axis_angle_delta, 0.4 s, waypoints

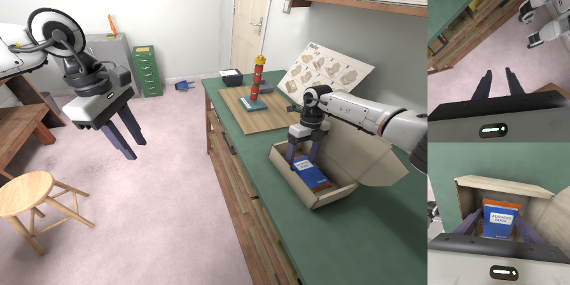R 553 -347 30, -21 -6 -98, 30 -95 0, 95. L 466 189 222, 2 -13 -99, -97 25 -5, 40. Base. Camera 152 -3 538, 72 -3 -69, -3 -100 0

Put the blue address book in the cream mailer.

right position: 0.0 0.0 -0.3; rotation: 0.04 -1.00 -0.06 0.6; gripper: 11.0
left position: 0.0 0.0 0.0
